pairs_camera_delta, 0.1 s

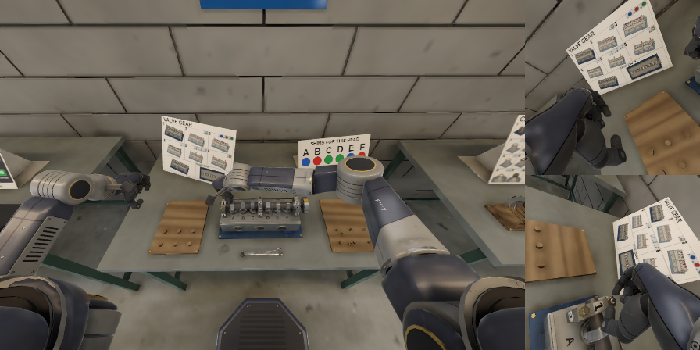R -153 93 710, 0 66 75, -72 -52 45, 10, tips 18 29 107, 18 64 108, 6 43 74, -10 40 66, -22 39 60. L -401 75 597, 0 66 76, 1 76 -66, 20, tips 17 -22 106, 17 -72 108, 6 -43 74, -10 -40 66, -22 -39 60. Base. Head 0 49. Camera 742, 0 -66 -75

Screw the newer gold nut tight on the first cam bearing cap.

R: position x=-1 y=+0 z=-1 rotation rx=+0.0 ry=-0.5 rz=-0.6 grip=+1 thumb thumb_x=+0 thumb_y=+1 thumb_z=+0 index index_x=+0 index_y=+0 index_z=+0 middle middle_x=+0 middle_y=+0 middle_z=+0 little little_x=+0 little_y=+0 little_z=-1 | L: position x=-1 y=+1 z=-1 grip=+1 thumb thumb_x=+0 thumb_y=+0 thumb_z=+0 index index_x=+0 index_y=-1 index_z=+0 middle middle_x=+0 middle_y=+0 middle_z=+0 ring ring_x=+0 ring_y=+0 ring_z=+0 little little_x=+0 little_y=+0 little_z=+0 | base forward=+0 left=+0 turn_left=+0.0
